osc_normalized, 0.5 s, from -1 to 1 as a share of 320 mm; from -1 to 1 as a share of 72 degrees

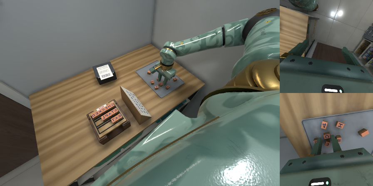R 372 -431 46, 0 0 -100, 100 2 0, 31. L 334 462 348, 0 0 -100, 0 100 0, 110. Base. Head -40 56. Camera 129 -46 561, 43 -36 -83, -65 -76 0

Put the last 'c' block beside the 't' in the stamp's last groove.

[0.009, -0.006, -0.037, 0.000, 0.000, 0.007, 0.44, 0.000, 0.000, 0.000, 0.000, 0.000, 0.000, -1.00, 0.000, 0.000, 0.000, 0.000, 0.000]
